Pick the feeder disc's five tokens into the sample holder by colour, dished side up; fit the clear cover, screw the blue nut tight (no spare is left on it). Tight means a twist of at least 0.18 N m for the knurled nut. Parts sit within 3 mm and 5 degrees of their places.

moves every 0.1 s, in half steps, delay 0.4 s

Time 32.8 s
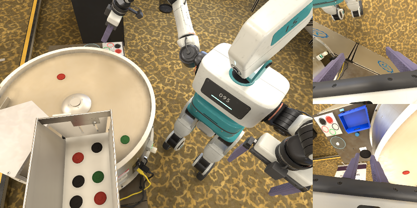C557 R451664451458590508479499402033e534626490 L581645287500600500573500432128e651605285

R492580572502536500500
R492584568502536500500
R491588564500538500500
R492588562500538500500
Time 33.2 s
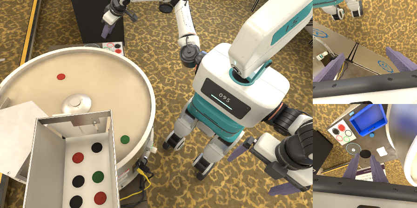C557 R448677471462590520452499412033e538630493 L581645287500600500573500432128e651605285

R492588562502536500500
R494588562502536500500
R495590558500534500500
R494592552500532502500
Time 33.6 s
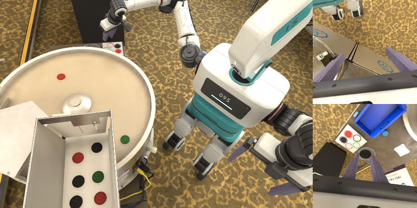C557 R446696485470590530430500429033e537632493 L581645287500600500573500432128e651605285

R495588538500524502500
R497578520502512500500
R499554506
R500524500
